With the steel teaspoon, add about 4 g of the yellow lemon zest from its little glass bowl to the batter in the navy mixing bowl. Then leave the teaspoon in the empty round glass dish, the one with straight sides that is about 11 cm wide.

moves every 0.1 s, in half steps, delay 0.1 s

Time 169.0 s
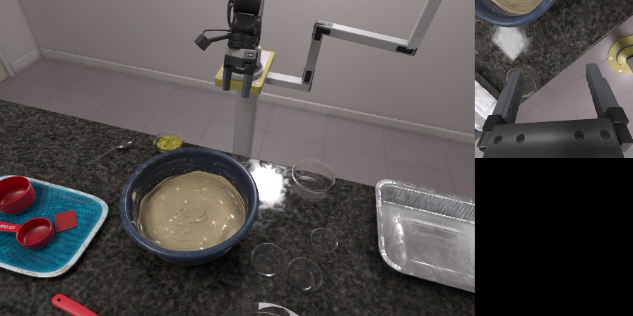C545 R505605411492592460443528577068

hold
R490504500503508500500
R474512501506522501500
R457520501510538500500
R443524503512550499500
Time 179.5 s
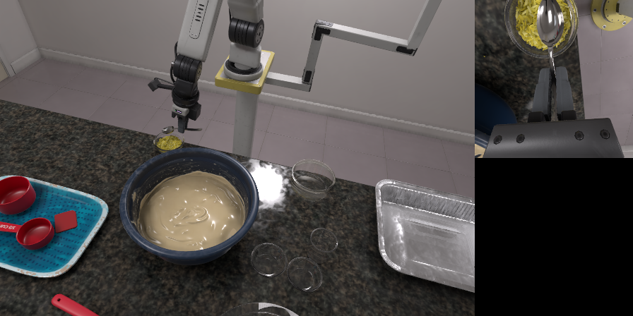C545 R470644421487599505534500594005

R505500494492506496500
R511500488485512493500
R517500486479516491500
R520500483475518488500
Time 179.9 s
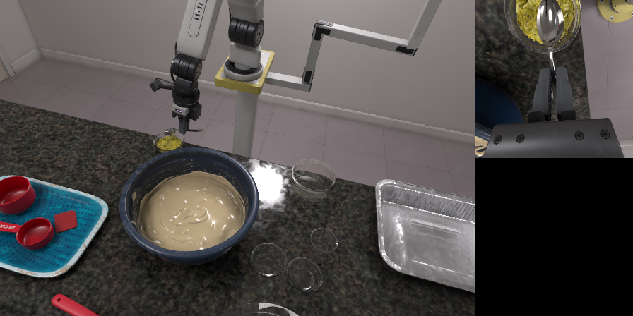C545 R471644419490600499539505592005

R518502485474518487500
R514506485476518487500
R506512491482512488500
R499520498490508492500
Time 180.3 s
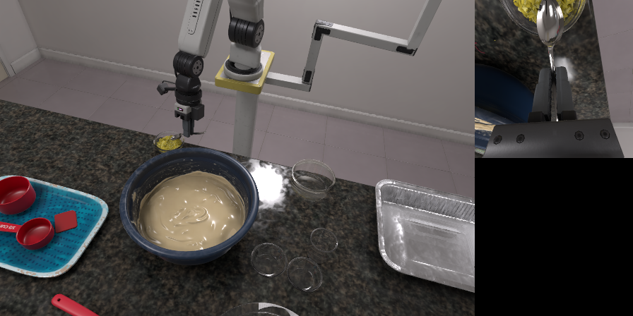C545 R475645416498598482551517584005

R492526503
R491526504502500503500
R487524506503500508500
R486522508505500511500
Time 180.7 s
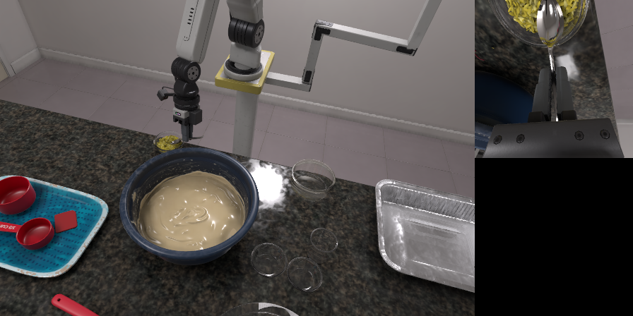C545 R473650417498598480553518583005

R487518509506500513500
R486514508508500514500
R487510506508500514500
R489506505508500514500
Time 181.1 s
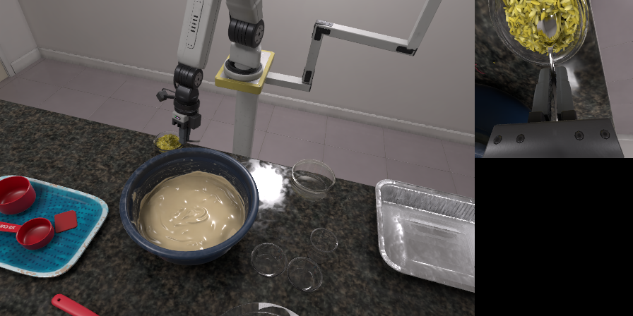C545 R470653419489598485551519584006

R494502502509500516500
R500500500511500519500
R503498498512500524500
R508498497513500525500
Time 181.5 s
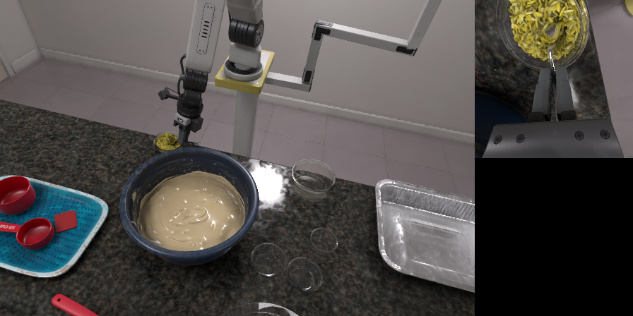C545 R470654419474596493548519586005

R511500495515500528500
R510502493515500531500
R508500494514500534500
R507496495516502533500
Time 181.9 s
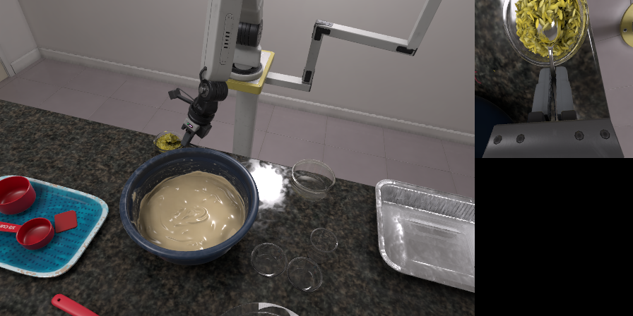C545 R471654418457590501544520588005

R505488494515502528500
R506476491512500524500
R508458484508500514500
R509444481505500507500
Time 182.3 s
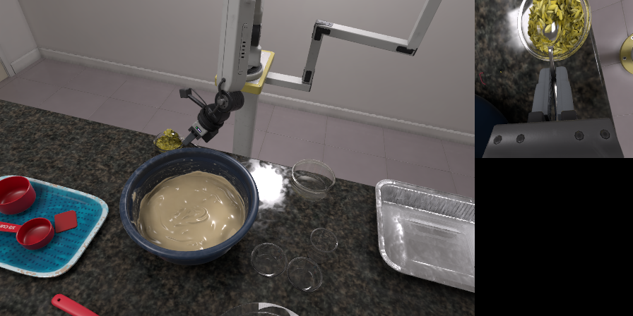C545 R473649416440579510540520589005

R508438477
R510438476501498502500
R515442470500492503500
R520448466500486500500
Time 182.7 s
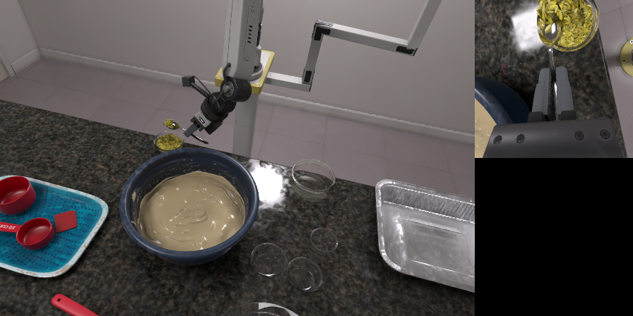C545 R475636410438578509538520590005

R526456457500478500500
R533464450500472500500
R537478437499470498500
R535488429499474496500
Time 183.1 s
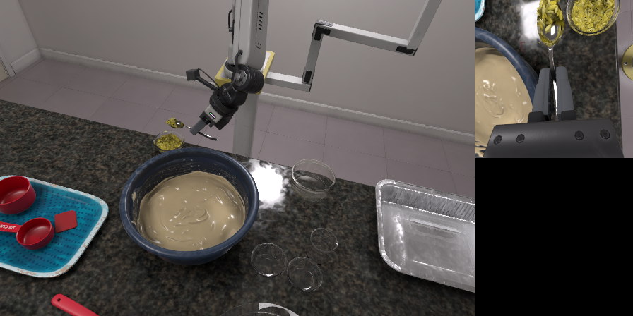C545 R481629402438578500524519595005

R533496425499476496500
R533498425499478496500
R534500423499478496500
R534500420499478496500
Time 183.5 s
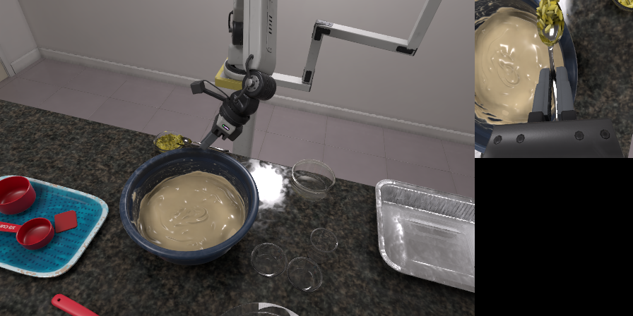C545 R489628384442580488506519598005

R534500420499476496500
R532500421499478496500
R530500425499478496500
R528500432499480496500
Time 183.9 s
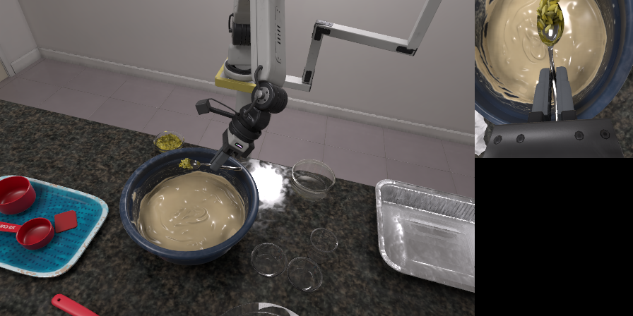C545 R496628368447582479491519598005

R519500447498486497500
R512498465499490498500
R506498484
hold
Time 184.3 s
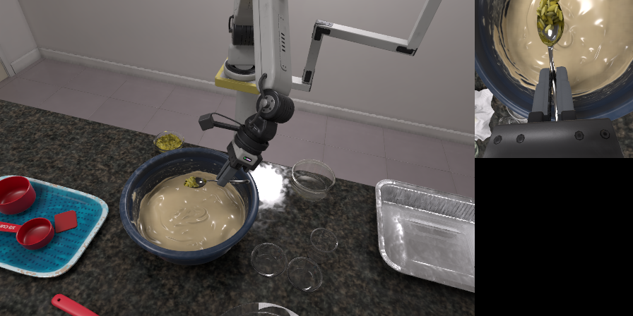C545 R498627360450583474483520597005

hold
hold
R500500500
hold
